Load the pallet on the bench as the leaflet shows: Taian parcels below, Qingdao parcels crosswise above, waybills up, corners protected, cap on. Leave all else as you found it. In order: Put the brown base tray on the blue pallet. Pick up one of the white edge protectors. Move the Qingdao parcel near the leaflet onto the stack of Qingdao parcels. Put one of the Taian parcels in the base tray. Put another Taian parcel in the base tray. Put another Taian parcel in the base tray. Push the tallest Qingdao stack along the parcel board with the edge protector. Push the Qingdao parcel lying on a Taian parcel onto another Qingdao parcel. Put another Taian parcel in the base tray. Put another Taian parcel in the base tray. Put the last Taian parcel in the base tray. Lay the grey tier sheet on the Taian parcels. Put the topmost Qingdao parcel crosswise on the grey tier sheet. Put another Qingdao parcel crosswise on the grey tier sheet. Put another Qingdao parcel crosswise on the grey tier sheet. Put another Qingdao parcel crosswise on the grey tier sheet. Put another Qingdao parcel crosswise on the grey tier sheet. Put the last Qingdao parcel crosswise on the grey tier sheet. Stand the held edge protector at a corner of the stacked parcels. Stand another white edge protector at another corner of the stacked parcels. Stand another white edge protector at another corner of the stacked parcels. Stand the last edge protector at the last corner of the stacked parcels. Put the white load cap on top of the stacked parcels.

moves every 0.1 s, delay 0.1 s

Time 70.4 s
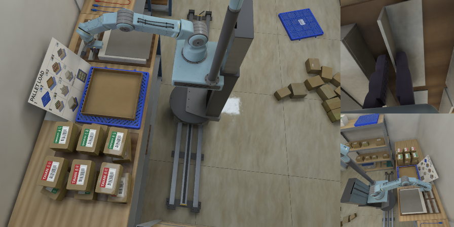C567 R373840507500600500401500510006e442750490

hold
hold
hold
hold
R503483499
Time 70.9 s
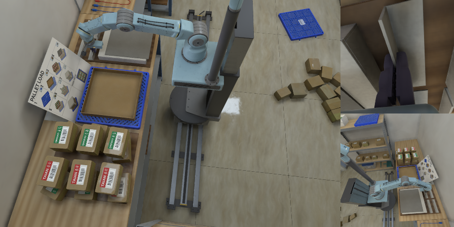C567 R373841507500600500401500510002e442750490

R505465499
R506458499
R505464500
R503478500
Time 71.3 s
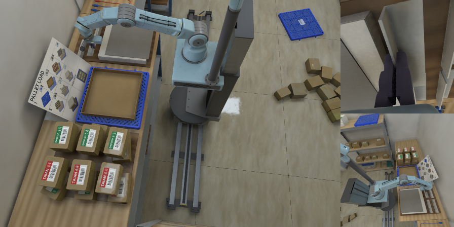C567 R375827507500600500401500510002e445741489

hold
hold
hold
R500480500
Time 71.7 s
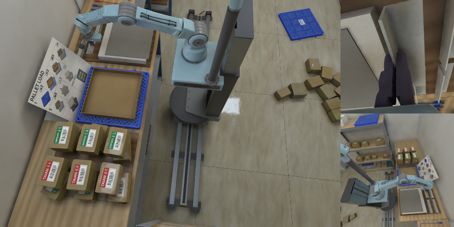C567 R376823507501600500401501510002e447737488

R500460499500499500500
R500446491499496501500
R499445482498491502500
R499457467497483504500
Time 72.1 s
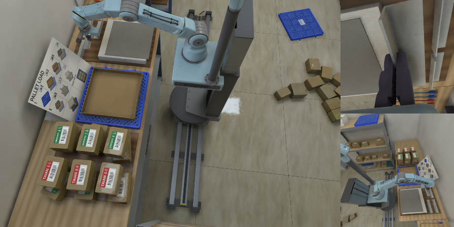C567 R375802503499600498400499503002e452726487

R499475454496476505500
R498490446495473506500
R498497445494472507500
R498499444494471507500
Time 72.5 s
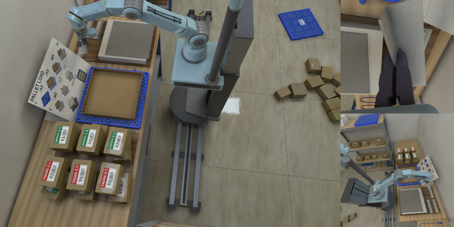C567 R375796484493599490405491470002e456721483

R498499444495471506500
R499499444495472506500
R499500444494472507500
R499500444494471507500
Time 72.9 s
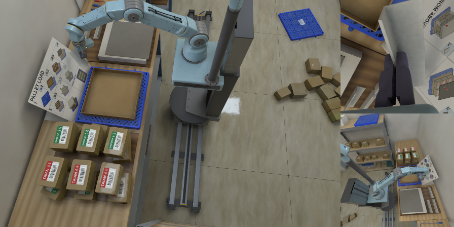C567 R375795460490597478428478434002e457720479

R499500444494471506500
R499499444494471506500
R500499443494471507500
R500500446494472507500
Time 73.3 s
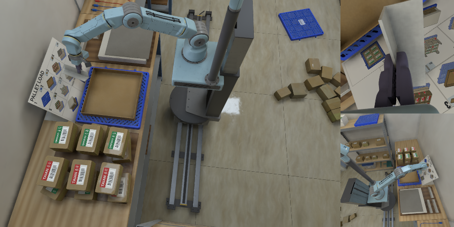C567 R374795432494593465471464411002e453728472

R500500453495476506500
R500500472497486503500
R500500491499495501500
hold
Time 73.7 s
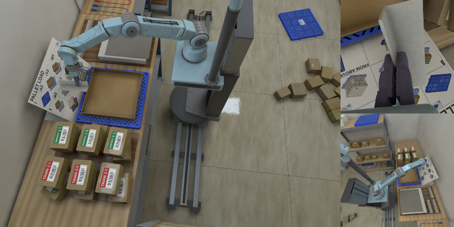C567 R374795419498591459495459409002e451735468

hold
hold
B500505500
B500514500
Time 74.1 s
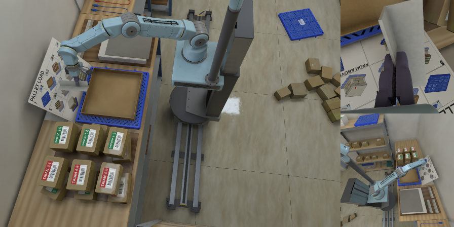C567 R374795419498591459495459409002e451735468

B500525500
B500535501
B500544501
B500551500
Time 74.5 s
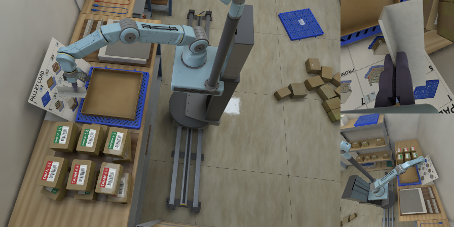C567 R373795407498591459495459409002e450735458

R500500499 B501557500
B501560501
B500563501
B500564501
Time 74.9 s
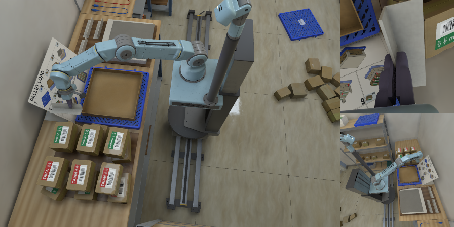C567 R370795377498591459495459409002e446735426

B500566500
B501563501
B501558501
B500553500
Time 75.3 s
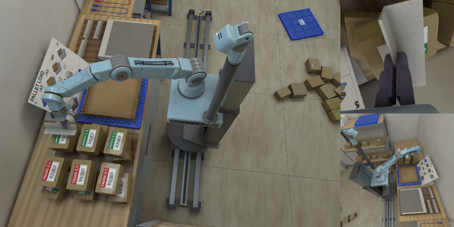C567 R367795349498591459495459409002e443735398

B500545500
B500537501
B501529501
B501520500
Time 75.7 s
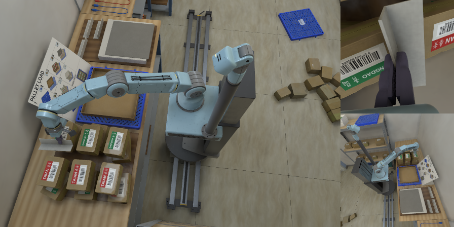C567 R365795333498591459495459409002e441735384

B499509500
hold
hold
hold
